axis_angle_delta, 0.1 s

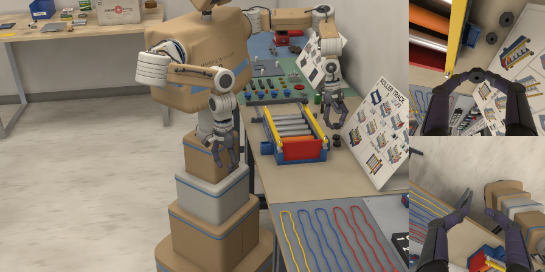R 342 -327 185, 0 0 -100, -98 18 0, 27, tips 0 -22 146, 0 21 147. L 473 223 132, 25 -10 -96, 40 92 0, 25, tips 0 21 145, 0 -20 146. Base. Camera 1090 -1250 995, -58 64 -50, 76 64 -5

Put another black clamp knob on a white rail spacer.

right position: 0.0 0.0 0.0; gripper: 2.7; thumb: 0.0 0.0 0.0
left position: -2.0 -3.4 0.4; rotation: 0.12 0.99 -0.11 0.4; gripper: 1.1; thumb: 0.0 -2.0 -0.8; index: 0.0 2.8 -1.3
base: 0.0 0.0 0.0
